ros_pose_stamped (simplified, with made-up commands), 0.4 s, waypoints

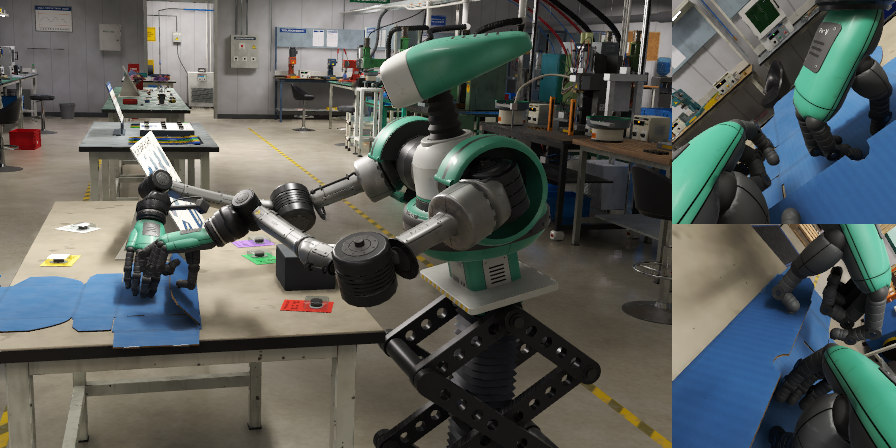R 657 -114 16, 16 1 -99, 3 100 1, 24, tips 10 27 123, 19 63 123, 4 70 125, -12 71 122, -28 73 109. L 636 -21 52, 35 -4 -94, -93 11 -35, 29, tips 16 -17 107, 16 -77 107, 6 -44 74, -10 -40 66, -22 -39 60. Base. Camera 705 1524 494, -25 -95 -20, -97 25 3
right_pose: {position: {x: 0.6570, y: -0.1145, z: 0.0163}, orientation: {x: 0.013, y: 0.997, z: 0.006, w: 0.079}}
right_gripper: {position: 0.0243}
right_thumb: {thumb_x: 0.0100, thumb_y: 0.0272, thumb_z: 0.1229}
right_index: {index_x: 0.0194, index_y: 0.0635, index_z: 0.1231}
right_middle: {middle_x: 0.0041, middle_y: 0.0695, middle_z: 0.1248}
right_ring: {ring_x: -0.0124, ring_y: 0.0707, ring_z: 0.1217}
right_little: {little_x: -0.0277, little_y: 0.0727, little_z: 0.1092}
left_pose: {position: {x: 0.6356, y: -0.0213, z: 0.0523}, orientation: {x: -0.655, y: 0.735, z: -0.131, w: 0.120}}
left_gripper: {position: 0.0286}
left_thumb: {thumb_x: 0.0158, thumb_y: -0.0166, thumb_z: 0.1066}
left_index: {index_x: 0.0161, index_y: -0.0768, index_z: 0.1072}
left_middle: {middle_x: 0.0061, middle_y: -0.0436, middle_z: 0.0741}
left_ring: {ring_x: -0.0097, ring_y: -0.0404, ring_z: 0.0657}
left_little: {little_x: -0.0215, little_y: -0.0388, little_z: 0.0596}
base: {forward: 0.0000, left: 0.0000, turn_left: 0.000}

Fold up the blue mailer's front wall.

right_pose: {position: {x: 0.6554, y: -0.1177, z: -0.0073}, orientation: {x: 0.016, y: 0.998, z: -0.002, w: 0.067}}
right_gripper: {position: 0.0288}
right_thumb: {thumb_x: 0.0151, thumb_y: 0.0253, thumb_z: 0.1240}
right_index: {index_x: 0.0210, index_y: 0.0689, index_z: 0.1254}
right_middle: {middle_x: 0.0041, middle_y: 0.0688, middle_z: 0.1245}
right_ring: {ring_x: -0.0124, ring_y: 0.0708, ring_z: 0.1218}
right_little: {little_x: -0.0276, little_y: 0.0725, little_z: 0.1092}
left_pose: {position: {x: 0.6030, y: -0.0117, z: 0.0634}, orientation: {x: -0.556, y: 0.822, z: -0.102, w: 0.072}}
left_gripper: {position: 0.0284}
left_thumb: {thumb_x: 0.0153, thumb_y: -0.0162, thumb_z: 0.1063}
left_index: {index_x: 0.0160, index_y: -0.0760, index_z: 0.1073}
left_middle: {middle_x: 0.0059, middle_y: -0.0434, middle_z: 0.0747}
left_ring: {ring_x: -0.0097, ring_y: -0.0405, ring_z: 0.0648}
left_little: {little_x: -0.0212, little_y: -0.0386, little_z: 0.0606}
base: {forward: 0.0003, left: 0.0000, turn_left: 0.000}
